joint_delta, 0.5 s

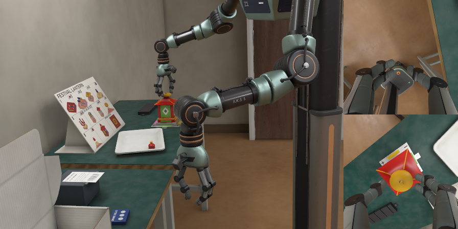R joints -3 56 67 59 -74 -58, 362 -630 167, -1 0 -100, 79 61 -1, 59, tips 0 -39 145, 12 38 147, -12 38 146. L joints 10 21 72 20 -83 126, 461 394 94, 1 0 -100, 68 -74 0, 26, tips 0 22 146, 12 -20 146, -12 -20 146. Torso joints 917. Base. Camera 658 1337 583, -15 -95 -26, -98 18 -7

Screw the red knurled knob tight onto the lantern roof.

R467529603514471544487t500507500i500493500m500493500 L501500499500500500501t500500500i500500500m500500500
